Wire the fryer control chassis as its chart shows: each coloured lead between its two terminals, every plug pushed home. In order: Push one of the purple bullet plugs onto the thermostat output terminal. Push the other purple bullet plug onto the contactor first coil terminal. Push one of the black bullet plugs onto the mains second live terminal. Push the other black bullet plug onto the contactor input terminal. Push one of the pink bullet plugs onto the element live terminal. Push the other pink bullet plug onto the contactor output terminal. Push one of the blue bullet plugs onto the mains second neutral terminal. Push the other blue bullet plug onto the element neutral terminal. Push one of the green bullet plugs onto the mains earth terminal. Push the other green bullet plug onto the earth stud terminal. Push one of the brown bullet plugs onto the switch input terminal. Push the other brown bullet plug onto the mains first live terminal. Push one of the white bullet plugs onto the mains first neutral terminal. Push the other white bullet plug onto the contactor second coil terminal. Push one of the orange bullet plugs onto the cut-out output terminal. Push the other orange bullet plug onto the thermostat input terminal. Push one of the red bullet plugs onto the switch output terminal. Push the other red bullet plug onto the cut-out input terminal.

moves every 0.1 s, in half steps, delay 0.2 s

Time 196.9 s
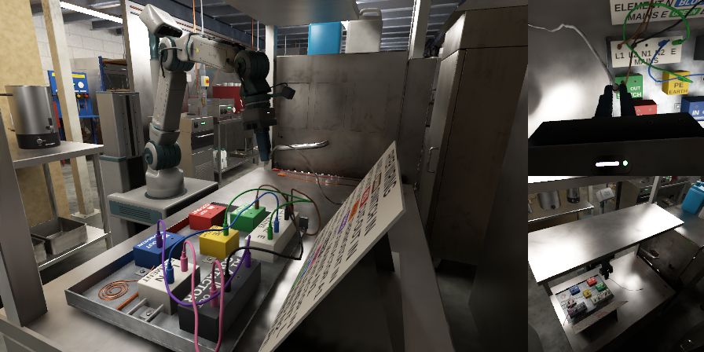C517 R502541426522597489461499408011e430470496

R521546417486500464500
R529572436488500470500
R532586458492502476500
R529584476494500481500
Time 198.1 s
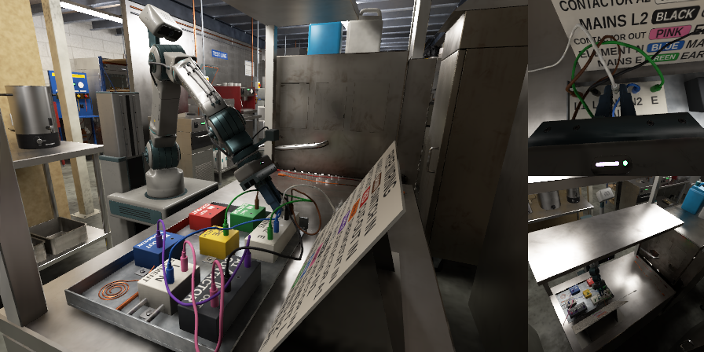C517 R511566404554581477460500408011e430478479

R499526502
R500518500
R502518501
R502520501
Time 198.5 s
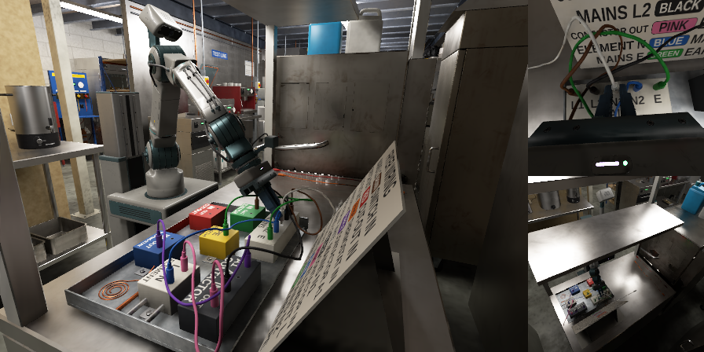C517 R511571404554581476460500408011e430479477

hold
R500514500
hold
hold
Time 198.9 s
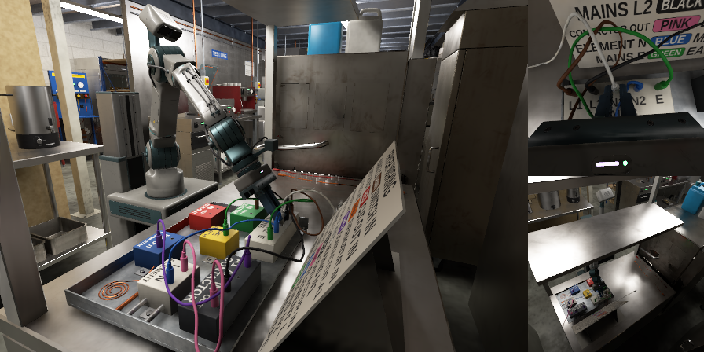C517 R511572404555580476460500408011e430480476

R500522500
R500532500
R498532499
hold
hold
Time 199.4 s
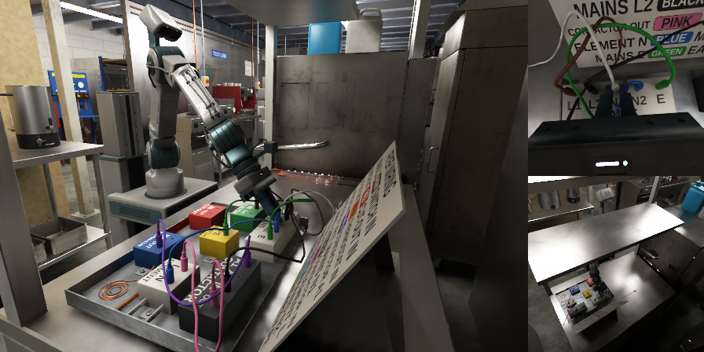C517 R511573404556579475460500408011e429480475

hold
hold
R499510502
R499500502
R499498502
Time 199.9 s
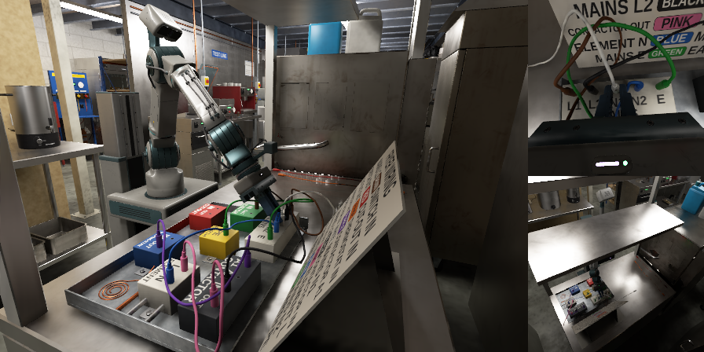C517 R511573404555580476460500408011e429480475

hold
hold
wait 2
R500502500500500500510
hold
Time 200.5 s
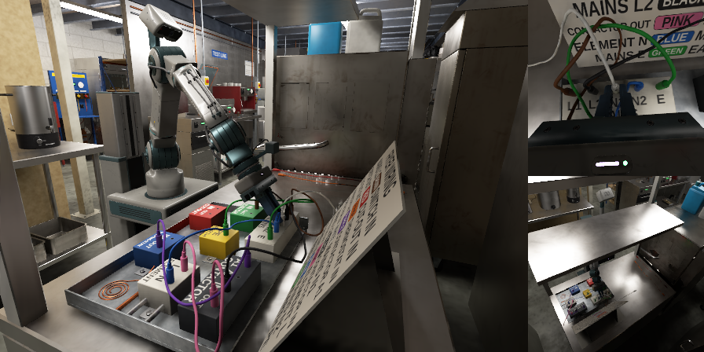C517 R511573404554581476460500408011e430480476

hold
hold
R497500501
R487484505
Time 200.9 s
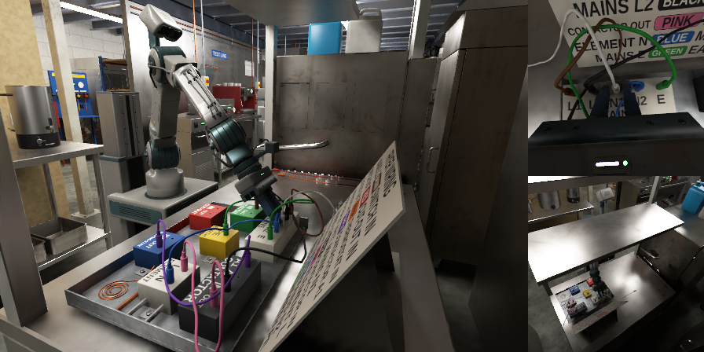C517 R511573404554581476460500408020e430480476

R475462510
R464434514507504499500
R462414515515508496500
R466410515524512496500
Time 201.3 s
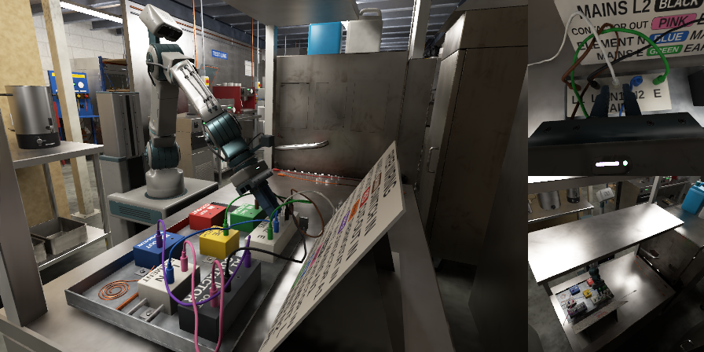C517 R507566406554581477459502409021e426476481

R476418513531516495500
R488434510535516497500
R497450510537516498500
R505464513537518498500
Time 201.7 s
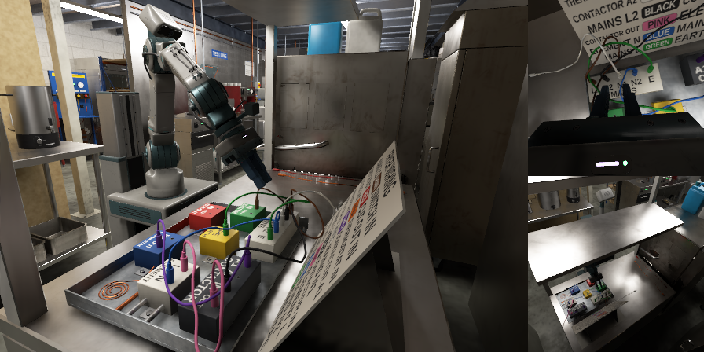C517 R501549409555583488450521416021e423472486

R512474517536518500500
R520484519535518501500
R525494521535518501507
R532500526534518503500
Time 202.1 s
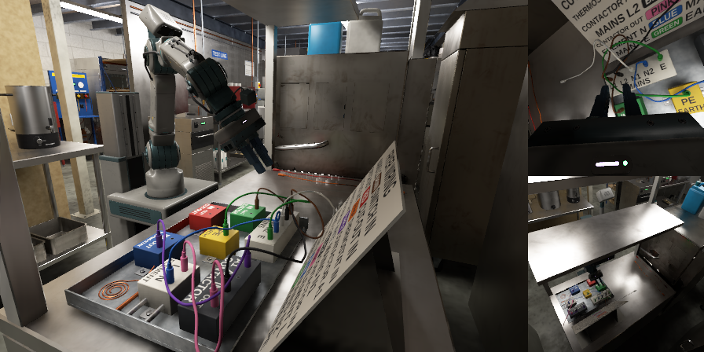C517 R503542412555584503440542432021e425474483

R537504534534516503500
R545506540535516506500
R548510543535518506500
R554512549534518508500
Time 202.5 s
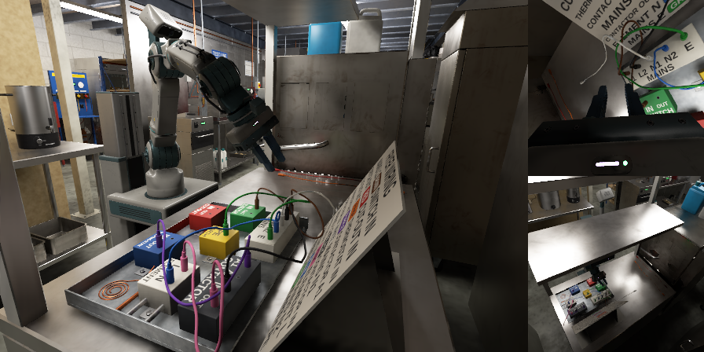C517 R513543420553583519429555456028e430478480

R557514552533516509500
R560514556533516509500
R561514557533518509500
R561514554534516512500
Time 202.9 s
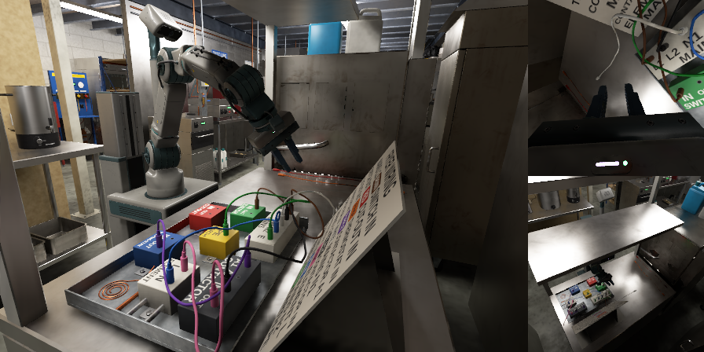C517 R523546430551580531422558477028e437482478

R560516551533516514500
R558518546532516516500
R554518544532516516500
R551524541532514516500
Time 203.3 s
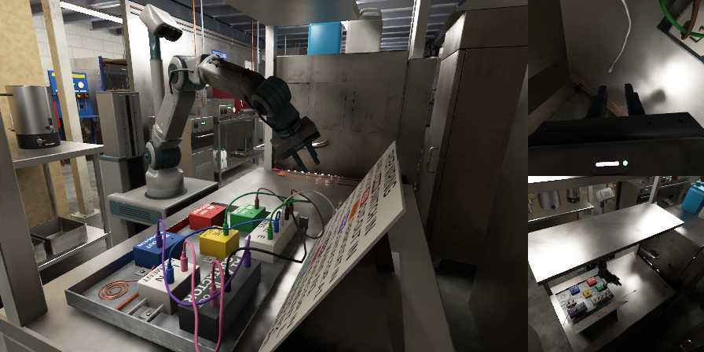C517 R536549441547576544415553501028e446488476

R549528537532514516500
R548532534532514518500
R546538533531514519500
R545546535530512521500
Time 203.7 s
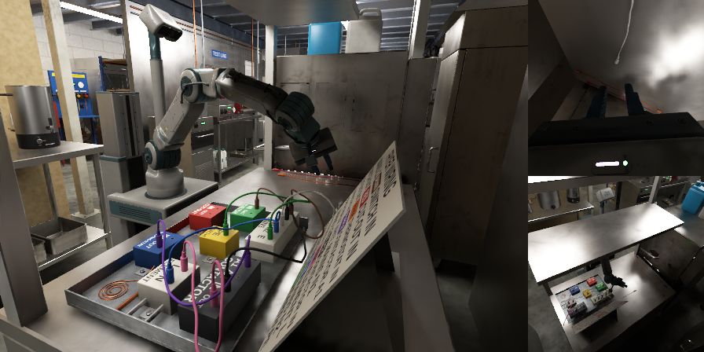C517 R547555448543570556410539521028e456497472

R544552537530512521500
R544564542530512521500
R542570542527510522500
R535568542522508519500
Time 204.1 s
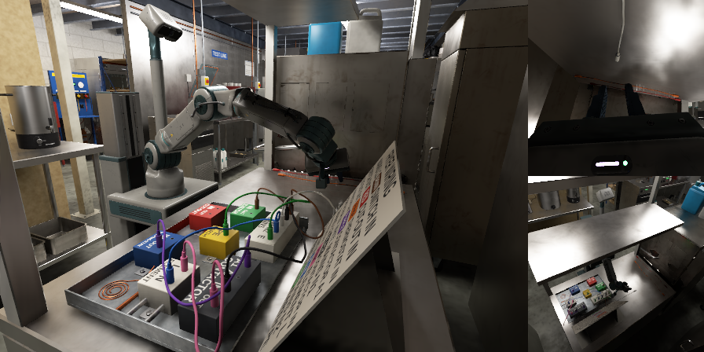C517 R557568458538562569408515537028e465511470

R526560537517506515500
R517542528511504510500
R511530519506504505500
R505514509504502502500
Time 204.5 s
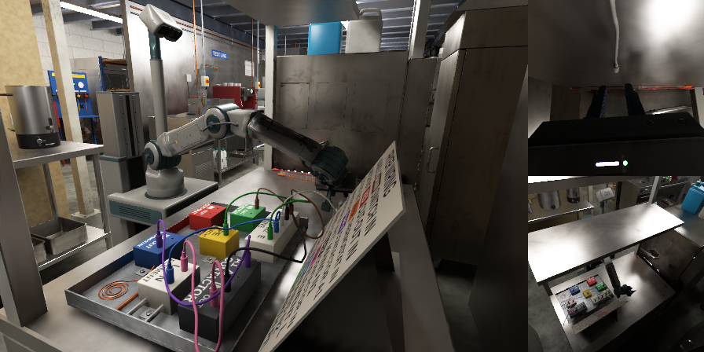C517 R563579465534558574409501541028e472522469

hold
hold
hold
R505512513500506500494
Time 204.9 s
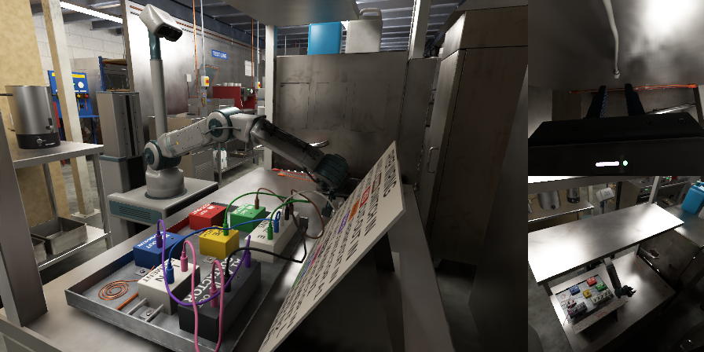C517 R563580465534557575409500542028e473523469

R509524527500512500500
R510528529497512501500
R509526522497508501500
R506526514500504500500
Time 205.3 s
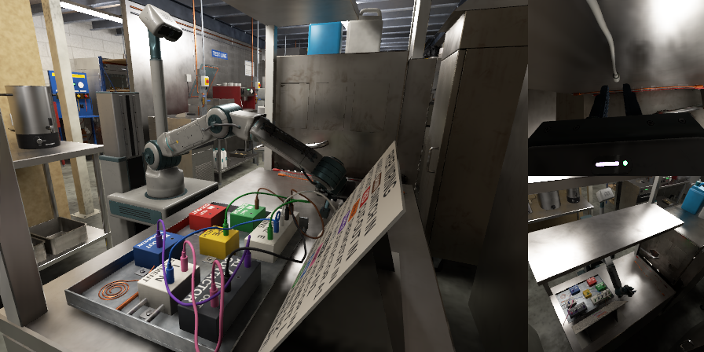C517 R565585470539558572412500548022e472519471

R505524509
R502514505
hold
hold
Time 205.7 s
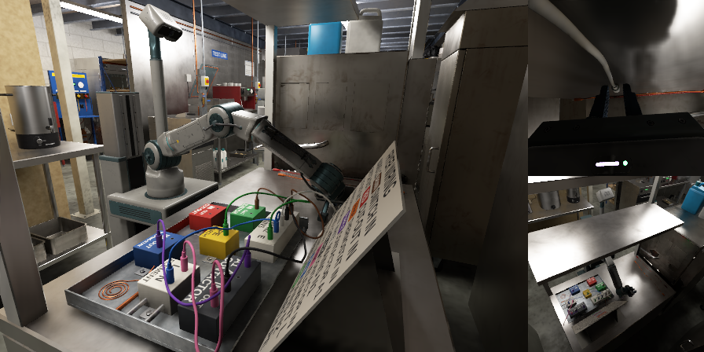C517 R565588472540557571413500549022e473519472

R501506503500500500478
hold
hold
hold
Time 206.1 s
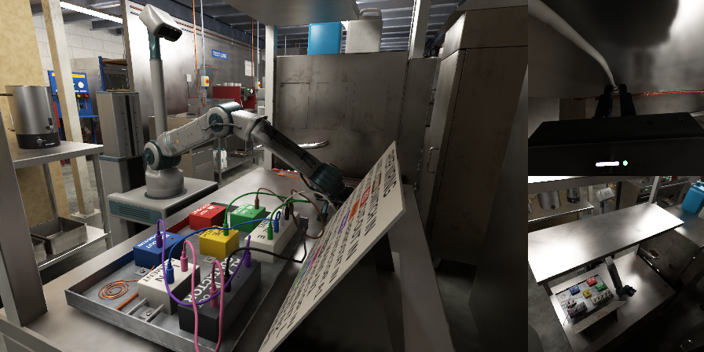C517 R565588472540557572413500548010e473519472

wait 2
R503482499496500498500
R499458497494498495500
R495432488486494487500
R489424477477492482500
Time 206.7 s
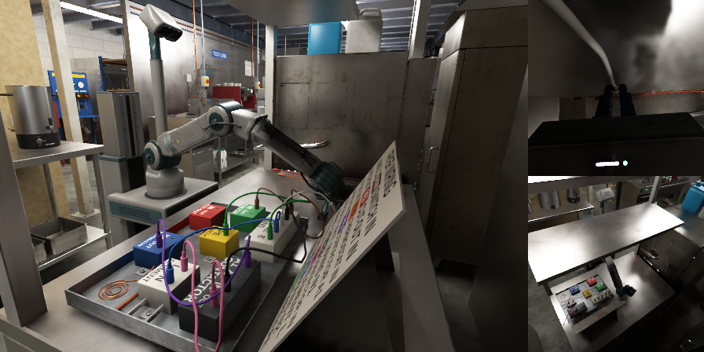C517 R565585472540558571412502548010e472516473

R480426468472490480500
R469432463470488479500
R459440456472488480500
R457444452472488480500
